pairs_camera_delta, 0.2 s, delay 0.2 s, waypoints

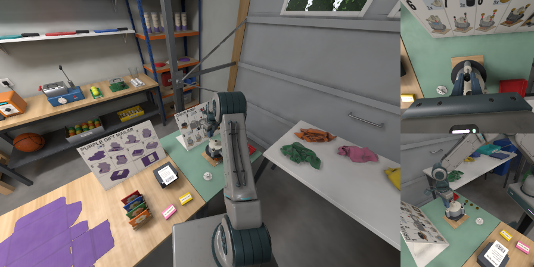R 73 12 937, 0 73 68, 78 -42 46, 15. Base. Camera 821, 0 -73 -68

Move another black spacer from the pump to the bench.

position x=+49 y=+27 z=-53 rotation rx=+0.2 ry=-0.3 rz=-0.1 grip=-15 | base forward=+0 left=+0 turn_left=+0.0
